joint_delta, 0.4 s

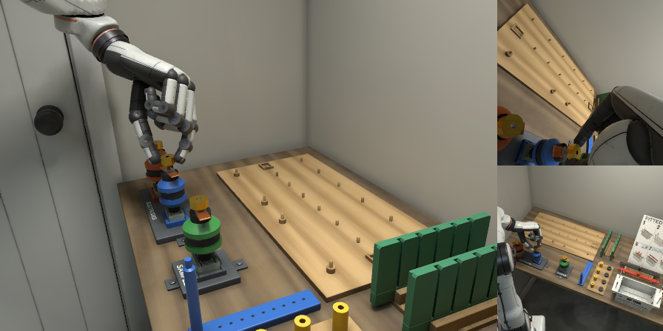R joints -16 5 113 -74 86 46, 517 -47 993, -33 -35 -88, 72 -70 1, 8, tips 20 47 177, 22 90 178, 9 62 93, -14 59 84, -31 57 76. Torso joints 453. Camera 155 -610 1228, 65 66 -38, 69 -72 -5

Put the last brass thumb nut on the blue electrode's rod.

R500504505501492510492t501505499i501495499m500501500r500500500l501500500
